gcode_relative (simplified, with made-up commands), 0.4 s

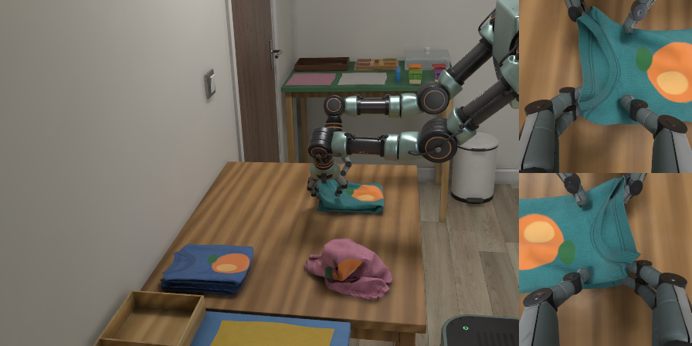R 610 -62 58, 0 48 -88, 100 0 0, 40, tips 0 -29 145, 12 28 146, -12 28 146. L 610 54 58, 0 -48 -88, -100 -1 1, 40, tips 0 29 145, 12 -28 146, -12 -28 146. Base. Camera 402 1731 861, 22 -89 -39, -97 -22 -7

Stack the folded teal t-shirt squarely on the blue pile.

T1 G91 G1 X10.6 Y-0.2 Z0.5 A-1.1 B-5.5 C0.0 S40.1
T2 G91 G1 X10.6 Y0.2 Z0.5 A0.8 B-5.8 C-0.1 S40.1
